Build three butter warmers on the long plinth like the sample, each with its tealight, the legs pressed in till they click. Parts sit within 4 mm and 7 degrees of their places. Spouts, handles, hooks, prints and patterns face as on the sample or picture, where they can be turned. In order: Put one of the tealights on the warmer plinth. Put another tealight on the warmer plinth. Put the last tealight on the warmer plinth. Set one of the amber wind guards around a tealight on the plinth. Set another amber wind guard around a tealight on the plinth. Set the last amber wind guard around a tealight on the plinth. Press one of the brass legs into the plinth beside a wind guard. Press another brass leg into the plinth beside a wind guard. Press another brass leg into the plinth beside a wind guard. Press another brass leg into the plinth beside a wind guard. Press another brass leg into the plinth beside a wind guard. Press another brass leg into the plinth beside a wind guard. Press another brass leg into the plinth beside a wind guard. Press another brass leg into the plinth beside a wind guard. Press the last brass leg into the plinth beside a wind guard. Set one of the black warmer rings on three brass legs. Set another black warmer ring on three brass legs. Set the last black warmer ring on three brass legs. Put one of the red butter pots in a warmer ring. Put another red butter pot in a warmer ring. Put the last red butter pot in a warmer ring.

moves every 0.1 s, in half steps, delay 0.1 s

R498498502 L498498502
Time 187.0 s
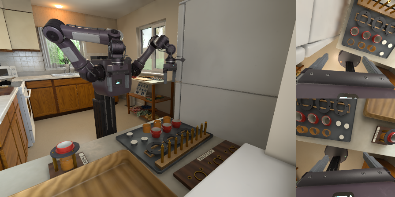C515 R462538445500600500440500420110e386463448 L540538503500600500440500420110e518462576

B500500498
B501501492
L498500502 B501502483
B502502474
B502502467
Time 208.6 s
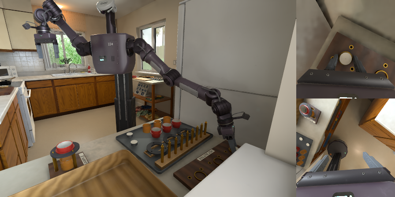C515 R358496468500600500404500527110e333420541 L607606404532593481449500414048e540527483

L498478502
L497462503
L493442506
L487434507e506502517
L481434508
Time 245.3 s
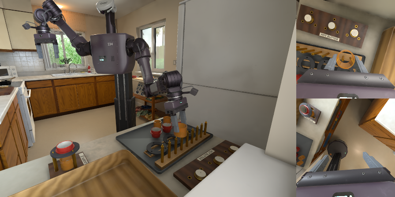C515 R358496469500600500404500527110e333421541 L540572388518597483430500428054e507545481

L540510431498514498500
L535516439498510498500
L531522446500508498500
L527528455500508498500
L522534462498506498500
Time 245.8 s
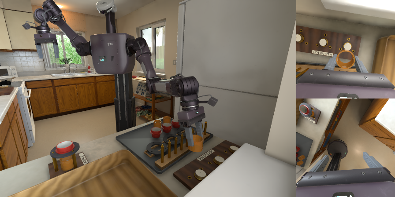C515 R358496469500600500404500527110e333421542 L549578370517597481423501436054e512535467

L518542471498504498500
L514548478
L509552488
L505552495500502500500
L502540500
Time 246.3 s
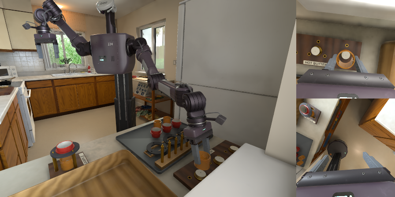C515 R358496469500600500404500527110e333421542 L552592364516597480422500438054e514528461

L500524502
L498508502
hold
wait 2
L499498504
hold
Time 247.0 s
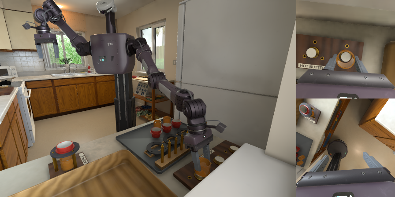C515 R358496469500600500404500527110e333421542 L552595364516597480421500438054e515528460

L497496505
hold
L497496505
hold
hold
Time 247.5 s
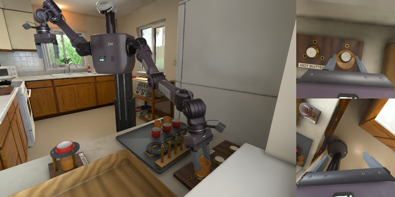C515 R358496469500600500404500527110e333421542 L552595364516597480421500438054e514528460

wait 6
L498496502
hold
hold
L497502503
L495508503
L495512503
L497512503
L498512502
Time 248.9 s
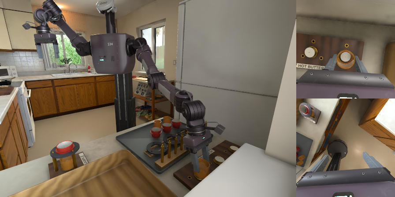C515 R358496469500600500404500527110e333421542 L552597364516597480422500438054e514528460

L499512504
L499512504
L498508502
L498502502
hold
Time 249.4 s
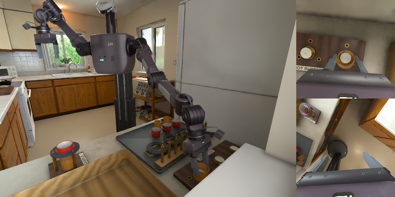C515 R358496469500600500404500527110e333421542 L552602364516597480421500438054e514526458

hold
hold
hold
L497500505
hold
hold
L497500505500500500511
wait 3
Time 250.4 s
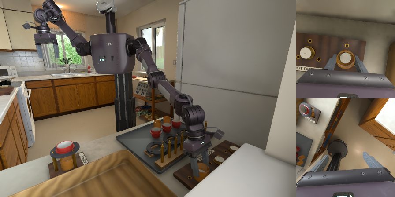C515 R358496469500600500404500527110e333421542 L552602364516597480422500438062e514526458

hold
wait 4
R498498502
R498490502e501490494 L498486502e503484495
R499474504e501474494 L498470502e503468495
R499458504e503460495 L499456504e502460498
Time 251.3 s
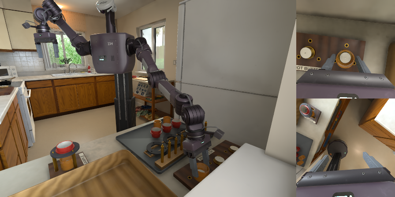C515 R358493468500600500404500527110e333418542 L552599364516597480422500438065e515524459

R499450504e505454497 L499448506e500460500
R499452504e505456495 L499450504e498458498
R498460502e503460493 L497456503e499456494
R498466502e500462492 L497462503e499456494
R498474502e496464491 L498470502e498452492
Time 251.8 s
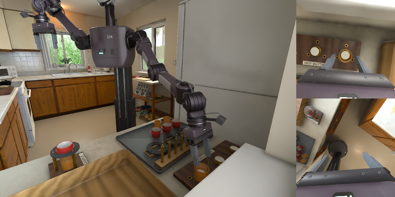C515 R358481469500600500404500527110e334409542 L552588364516597480422500438065e515515459

Re496480493 Le498468492
R497498505
hold
hold
hold
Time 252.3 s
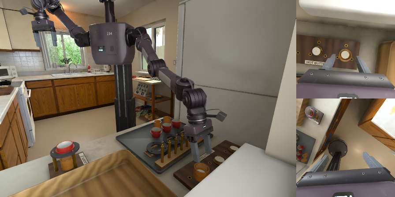C515 R358479469500600500404500527110e333404542 L552586364516597480422500438065e514510458

L497486507
L496474511
L491470525500496500500
L487470540500494500505
L482474555500492498500
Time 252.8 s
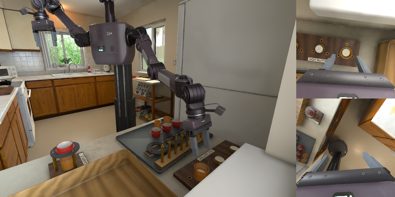C515 R358479469500600500404500527110e333404542 L550580368517597480423500436065e513517466

L479480568500490498500
L474490584498486498500
L472496595498482498500
L469502599500480498500
L470504601500478498500
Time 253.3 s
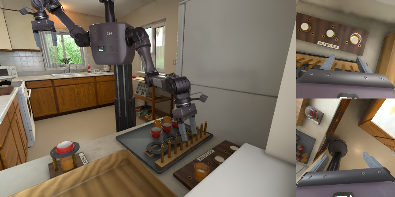C515 R358479469500600500404500527110e333404542 L545577389521596481432500427070e509529484

L470508601500478498500
L470512601500476498500
L470514601500476498500
L469512599500476498500
L469512599500474498500
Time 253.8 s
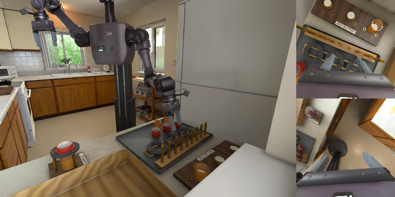C515 R357479469500600500404500527110e333404541 L536580419527595486452501412070e507534517

L470512601500476498500
L470512601500476498500
L471512599500476498500
L471512599500478498500
L472514601500478500500
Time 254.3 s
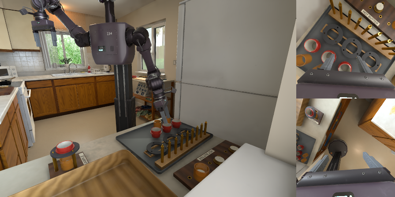C515 R357479469500600500404500527110e333404541 L528583444532594491471501404070e513528537

L471518599500480500500
L471520597498482498500
L473524590500484498500
L477528577500488500500
L482530557500492500500e524466515
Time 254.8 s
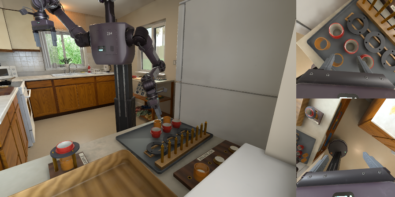C515 R357479469500600500404500527110e333404541 L520590472534594496489499401070e526511555

L489530540500494500500e517480504
L495528522e502498502
L498522509e492508500
hold
L500502502
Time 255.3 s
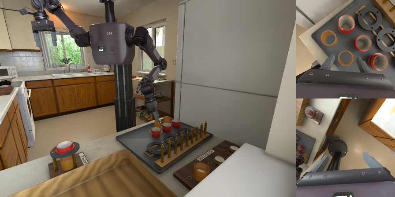C515 R357479469500600500404500527110e333404541 L518596478534594497492500400070e527509555

hold
hold
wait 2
L502500500
L503500497
hold
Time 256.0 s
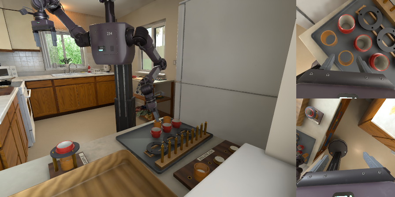C515 R357479469500600500404500527110e333404541 L518597478534594497492500400070e527509556

hold
hold
L500506502
L500516502
L500526502
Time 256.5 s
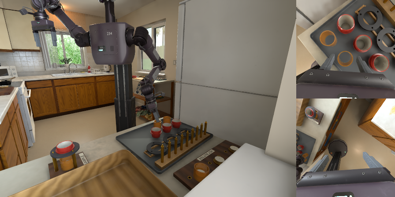C515 R357479469500600500404500527110e333404541 L518598477534594497492500400070e525510556

L501532504500500500482
L500526502
L500516502
L502508502
hold
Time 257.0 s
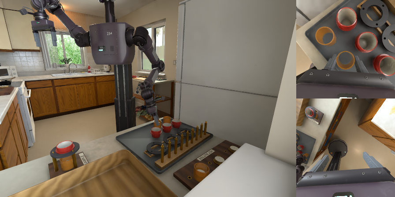C515 R357479469500600500404500527110e333404541 L518604478534594497492500400054e523512555

L500502500500500500496
hold
hold
L502502502
hold
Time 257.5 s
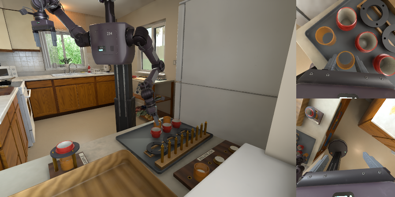C515 R357479469500600500404500527110e333404541 L518604478534594497492500400054e523512555

hold
hold
L502490502
L502474500
L505454497
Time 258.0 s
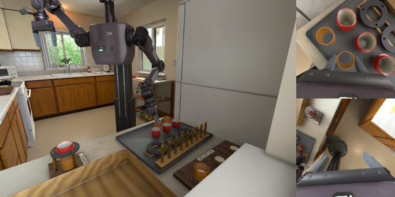C515 R357479469500600500404500527110e333404541 L518603477534594497492500400054e523512555

L507440494
L511438485500502500500
L517440476500504500500
L523446468500504500500
L528454461500506498500
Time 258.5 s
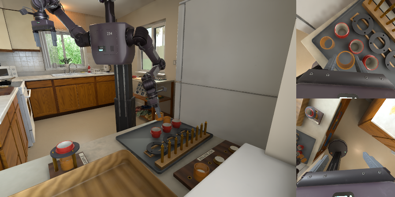C515 R357479469500600500404500527110e333404541 L522586472534594496490500401054e523510557

L534458451500508498500
L538462444500508500500
L543468437500510500500
L548474432500512500500
L553480426500514500500
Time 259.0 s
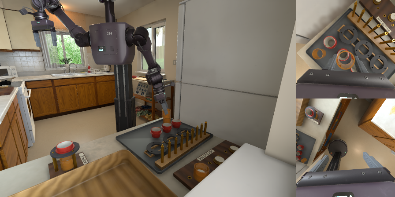C515 R357479469500600500404500527110e333404541 L533576455533594494481500402054e512523548

L555484420500514498500
L558486415498516498500
L560488412498518498500
L560490412500518500500
L560488412500518500500
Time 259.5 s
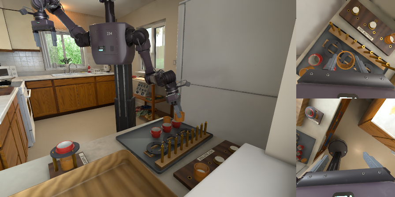C515 R357479469500600500404500527110e333404541 L549573431532594488465500406054e508534523

L560488412498518498500
L558490413498518498500
L557494417498516498500
L554498422500516498500
L549502427500514498500
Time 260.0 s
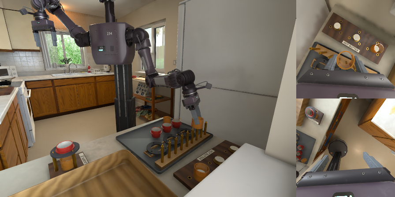C515 R358479469500600500404500527110e333404541 L565572406530594483450500413054e512532497

L546508432498512500500
L540516442498510500500
L534520451498508498500
L529528458498506498500
L526534463500504498500
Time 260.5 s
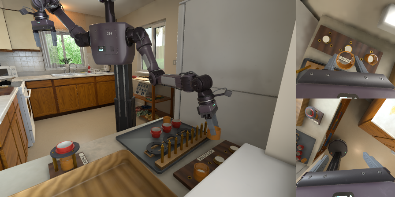C515 R358479469500600500404500527110e333404542 L576577390527594480442499418054e517525481

L520540471500504498500
L516546480
L509552488
L507552494
L502540500
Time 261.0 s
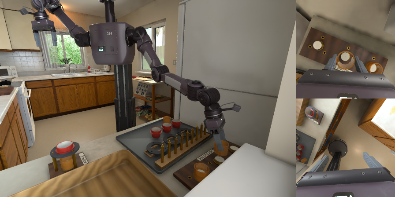C515 R358479469500600500404500527110e333404542 L580591384527594479441500419054e521518472

L498522502
L497508503500502500500
hold
hold
hold
hold
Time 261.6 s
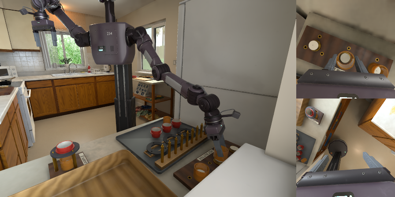C515 R358479469500600500404500527110e333404542 L580595383527594479440500420054e521516470

hold
L497496505
hold
hold
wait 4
L498502502
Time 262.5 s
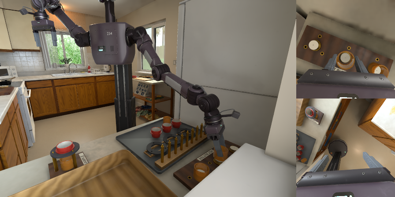C515 R358479469500600500404500527110e333404542 L580595384527594479440500420054e521517470

L497508503
L497510503
L498512502
L498514502
L498512502
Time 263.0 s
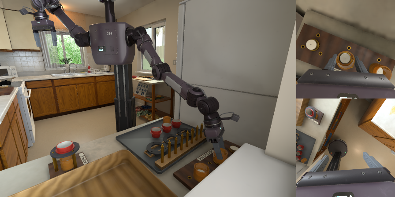C515 R358479469500600500404500527110e333404542 L580599383527594479440500420054e521515468

L498510502
L499508504
L497506505
hold
L497506505500500500500
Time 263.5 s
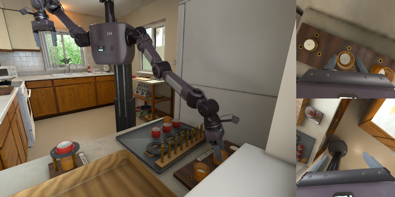C515 R357479469500600500404500527110e333404541 L580600383528594479440500420054e522513466

hold
hold
L495498507
L497484505
L497474505
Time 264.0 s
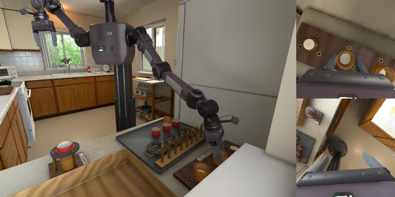C515 R358479468500600500404500527110e333404541 L580601383527594479440500420054e522514467

L497468503
L498472502
L498480502
hold
L498496502
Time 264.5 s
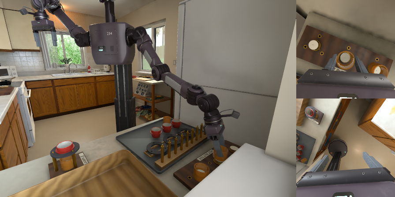C515 R358479469500600500404500527110e333404542 L580595383527594479440500420054e521517470

hold
hold
hold
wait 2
L498502502497500497500
L498508502494500493500
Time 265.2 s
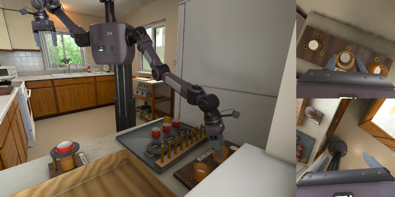C515 R358479469500600500404500527110e333404542 L580595383528594479440500420054e521517470

L498512502
L499514504
L499514504
L498514502
L498510502
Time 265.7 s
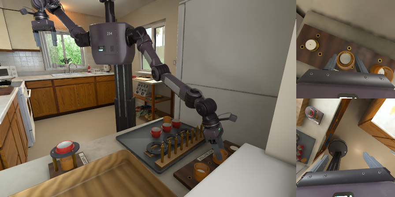C515 R358479469500600500404500527110e333404542 L580600383530592477440499420054e521517470

L498508502
hold
hold
hold
L497498505500500500511
hold
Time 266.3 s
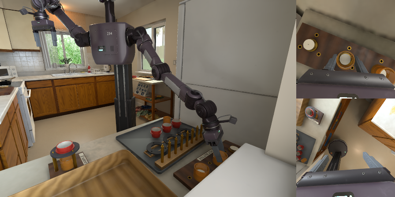C515 R358479469500600500404500527110e333404542 L580601383530592477440499420054e521516469

hold
hold
hold
hold
L498494502
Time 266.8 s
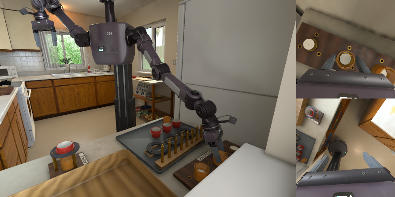C515 R358479469500600500404500527110e333404542 L580602384530593477440500420065e521516469

L498484502
L498470502
L495454507
L493440514498498500500
L489436525e496528544
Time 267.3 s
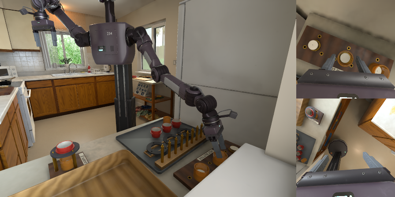C515 R358479469500600500404500527110e333404542 L579592384530592476441499419065e519521475

L486438536500496498505
L482448547502494498500
R498500502 L476460555500492500500
L474470564500490500500
L471480570500488498500
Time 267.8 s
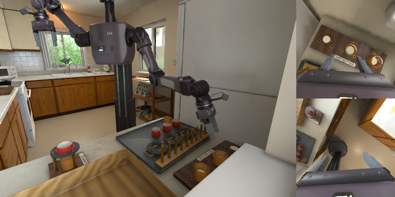C515 R358479469500600500404500527110e333404541 L575580396532592478445499416070e517528487

L468488575500486498500
L467494581500484498500
L465500590500482498500
L461506597502480498500
L458510602502480498500
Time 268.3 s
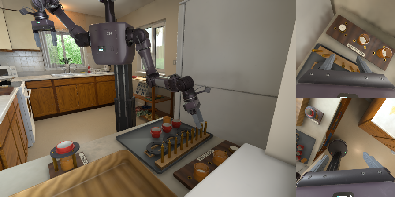C515 R358479469500600500404500527110e333404541 L566578418537591483458500409070e511533509

L460510602499478496500
L460512602499476496500
L460512602500478498500
L460512602500478498500
L460514602500478498500
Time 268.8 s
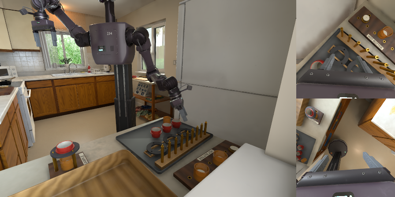C515 R358479469500600500404500527110e333404541 L554581447543590491478500402070e511529536

L460514602502478498500
L460514602502480498500
L460518602500482498500
L461520599500482498500e536434549
L464524592500484498500
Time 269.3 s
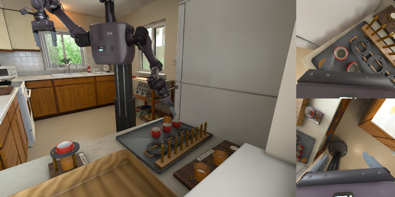C515 R357479469500600500404500527110e333404541 L542586478546589500500500400070e521509560

L468528583500488498500
L474530564500492500500
L481532543500494500500
L491530525
L498524509
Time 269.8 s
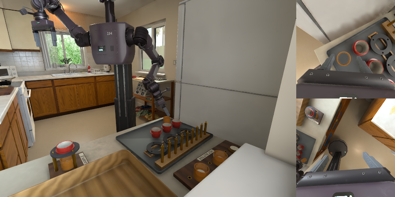C515 R357479469500600500404500527110e333404541 L536594493547588503507499400070e521503564

L500512502
hold
hold
hold
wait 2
L502500500
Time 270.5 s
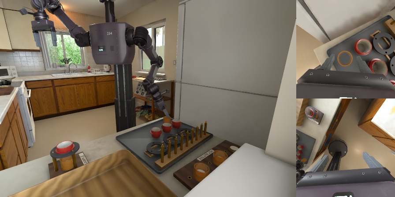C515 R357479469500600500404500527110e333404541 L536596493547588503507500400070e520504564

hold
L502500502
hold
hold
hold
L500500502
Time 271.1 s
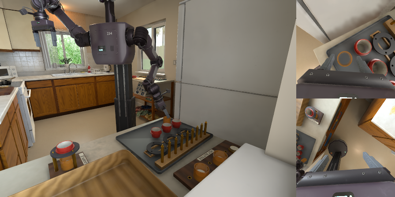C515 R357479469500600500404500527110e333404541 L536596493547588503507500400070e520504565

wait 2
L501508504
L499516504
L499526504
L500534502500500500481
L500528502
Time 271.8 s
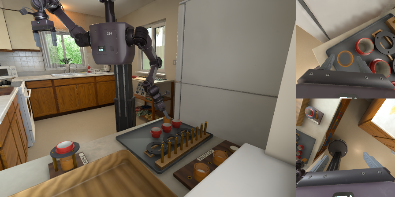C515 R357479469500600500404500527110e333404541 L536600493547588503507500400070e518506564

L500516502
L500508502
hold
hold
hold
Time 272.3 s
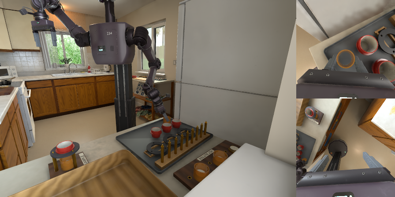C515 R357479469500600500404500527110e333404541 L536604493547588503507500400053e516508563

L502500502500500500497
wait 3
L500488502e512494499
L502472502e519486502
L505454497e522480505
L506442492e526478504
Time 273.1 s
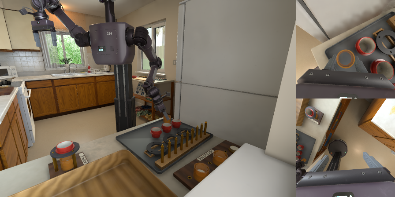C515 R357479469500600500404500527110e333404541 L536598493547588503507500400053e519505564

L513438485500502500500e525480502
L521440477e516486500
L528446469500504500500
L533454464500506500500
L539460454500506500500
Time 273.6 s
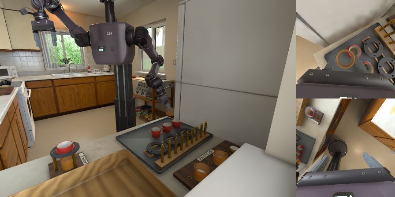C515 R357479469500600500404500527110e333404541 L542583485547588502504500400053e520503565

L545462447500506500500
L550468441500510498500
L555474436500512498500
L560480429500512500500
L563484424500514500500
